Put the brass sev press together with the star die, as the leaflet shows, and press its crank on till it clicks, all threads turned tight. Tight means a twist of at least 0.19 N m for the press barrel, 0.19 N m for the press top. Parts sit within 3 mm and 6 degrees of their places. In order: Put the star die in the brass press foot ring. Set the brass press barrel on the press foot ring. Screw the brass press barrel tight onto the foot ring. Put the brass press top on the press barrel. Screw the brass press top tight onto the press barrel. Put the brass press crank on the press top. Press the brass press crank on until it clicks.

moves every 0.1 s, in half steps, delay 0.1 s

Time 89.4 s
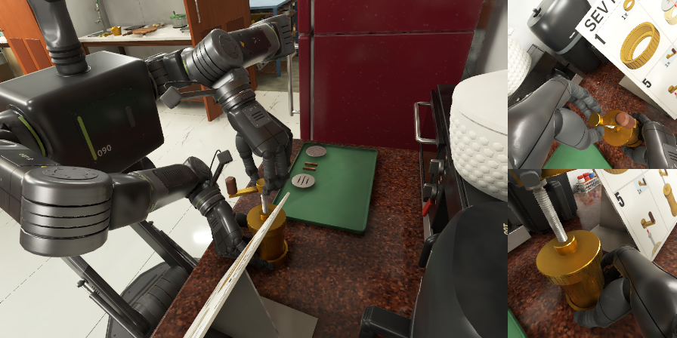C535 R493626357575566496495500400047t515504624i515587625m506545562r490543556l478542551e435560322 L495584357500600500431500572017t515472624i524439625m506442626r490460566l479461559e505545449

L496496501t501489497i499503498m500504497r500500498l500500498
L496494501t502482495i498506497m499506496r500500497l501500497
L498492500t502483495i499508497m499508496
L498490500t502482495i498509497m499509496r500500497l501499497e498492500
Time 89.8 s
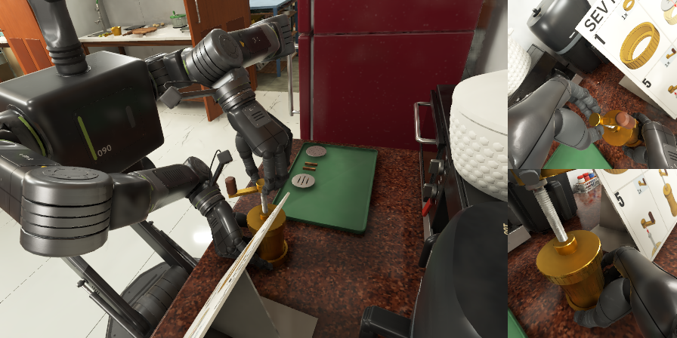C535 R493626357575566496495500400047t515504624i515587625m506545562r490543556l478542551e435560322 L495584357500600500431500572014t515470624i524440625m506442625r490460564l479461558e505544449

L498490500r500500497e498492502
Li498511497m500509496l500500498e498492500
Lr500500497l500500498
hold
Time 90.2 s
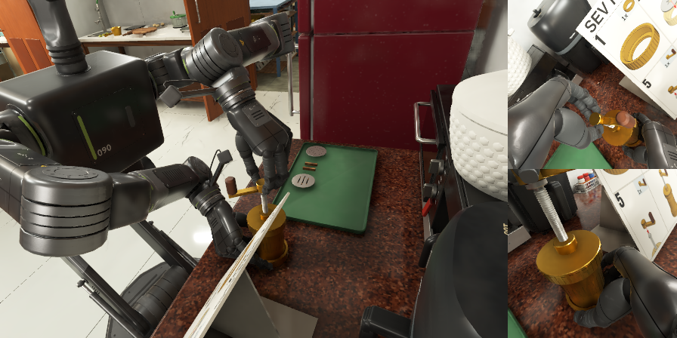C535 R493626357575566496495500400047t516504624i515587625m506545562r490543556l478542551e435560322 L495583357500600500431500573013t515469624i523439625m506443625r491460561l479460555e505543449

Lt501482494r499499497l500499498
L498494500
L498500500
Rt500506500i500495500 L498502500t501491497i499505498m500504498
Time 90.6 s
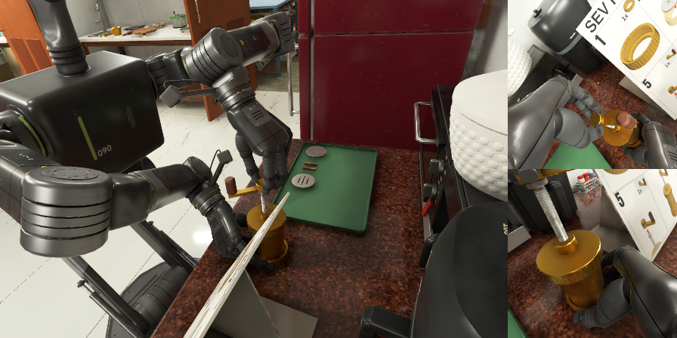C535 R493626357575566496495500400047t516504624i515587625m506545562r490543556l478542551e435560322 L495583357500600500431500572012t515469624i524440626m506443625r490459558l479459552e505543449

Rt501500500i501500500 Lt501500500i500499500m500500501r501500501l500501501
Rt500499500i500501500 Lt500501500m500499500
Rt500498500i500501500 L496500501t500501500i500498500m500498500
Rt500498500i500502500 Lt500501500i500498500m500497499
Rt500497500i500503500 Lt500502500i500497500m500497500
Rt500494500i500508500m500499504r500498503l500498503 Lt500508500i500492500m500488500r499501502l501500502
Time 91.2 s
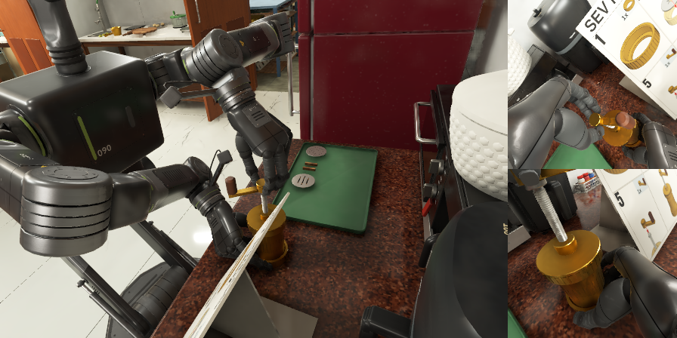C535 R493626357575566496495500400050t515502624i515589625m506545562r490543556l478542551e435560322 L495584357500600500431500572017t515472624i524438625m506441625r491459558l478460553e505544449

Rt500495500m500499506r500497504 Lt500508500i500491500m500488500l501501504
Rm500501507r500498506l501498506 Lt500505500r499499504
Rm500500507 Lt500501500r500499504l500500504
Rm500501506r500500502 Lr500500504l500500502
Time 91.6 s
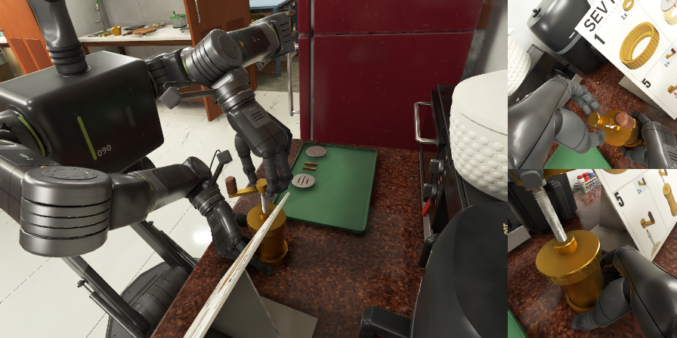C535 R493626357575566497495500400059t515496624i515597625m506544567r490540560l478540554e435560322 L495584357500600500431500572035t515479624i524429625m506429625r490460561l479461556e505544449

Rm500500505r500500502l500500502 Lr500501503l500500502
R486494501m500500506r500500502l500500502 L500484500r500500502
R460488501m500500506 L498458500
R429480503m500499503r500500502 L496432511r500500501
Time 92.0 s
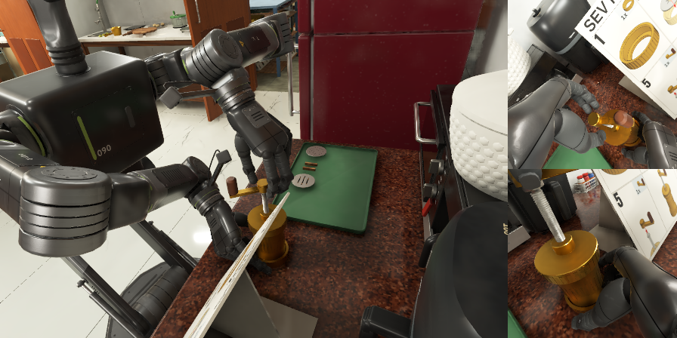C535 R492626357575566496495500400060t515496624i515597625m506544574r490540563l478539558e435560321 L495583357500600500431500572036t515479624i524428626m506428625r490460565l479461559e505543449

R405474505m500500499r500500502l500500501 L494418532
R406472507 L492430558
R424478506m500500498e492492491 L493458585
R452486503e498488498 L494480591
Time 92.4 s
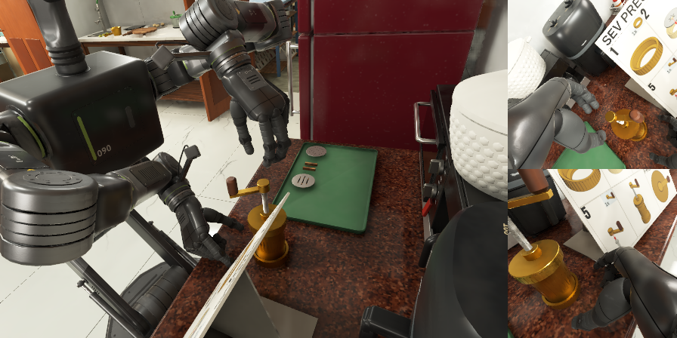C535 R474621358576565497496500400060t515496624i515597625m506544575r490540566l478539559e432558317 L494568365500600500431500572036t515479624i524428626m506428625r490460566l479461559e504537458

R478494502e503488504 L496490576
L496494547
hold
L496496503
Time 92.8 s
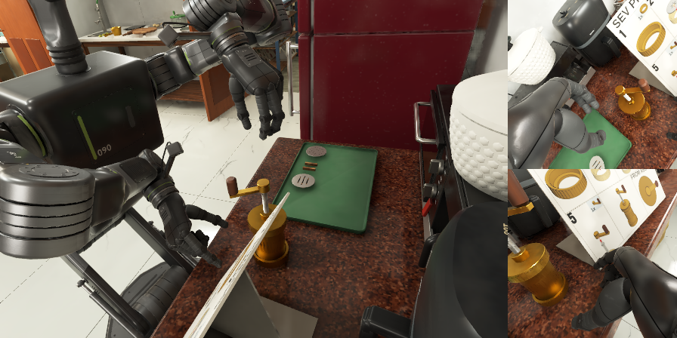C535 R470620358575566497495500400059t515496624i515597625m506544574r490541566l478539559e432557318 L494566378500600500431500572036t515479624i524428626m506428625r490460566l479461559e505538467

hold
hold
hold
hold
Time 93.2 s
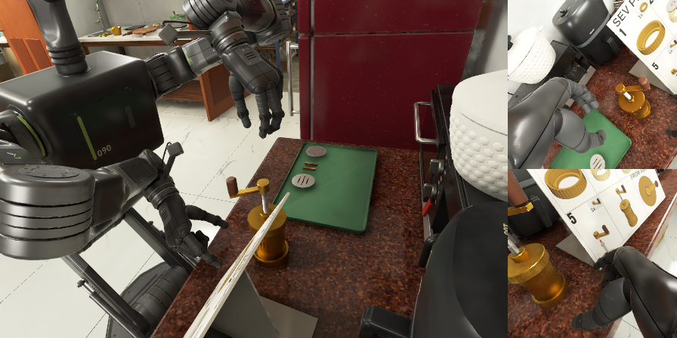C535 R470620358575566496495500400059t515496624i515597625m506544574r490541566l478539559e432557318 L494566378500600500431500572036t515479624i524428626m506428625r490460566l479461559e505538468

hold
hold
hold
hold
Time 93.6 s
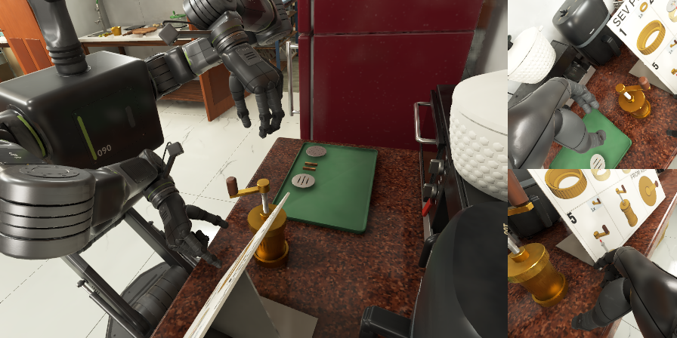C535 R470620358575566496495500400059t515496624i515597625m506544574r490541566l478539559e432557318 L494566378500600500431500572036t515479624i524428626m506428625r490460566l479461559e505538468

hold
hold
hold
hold
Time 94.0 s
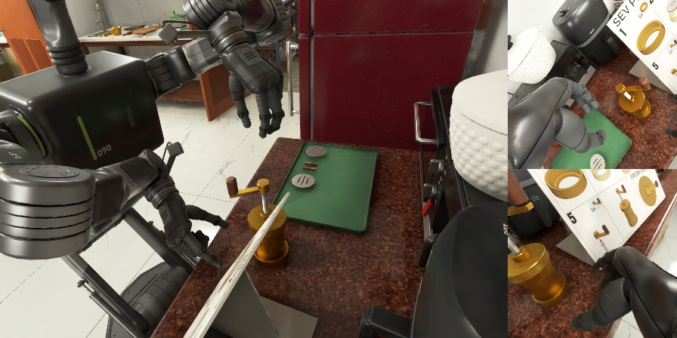C535 R470620358575566496495500400059t515496624i515597625m506544574r490541566l478539559e432557318 L494566378500600500431500572036t515479624i524428626m506428625r490460566l479461559e505538468

done
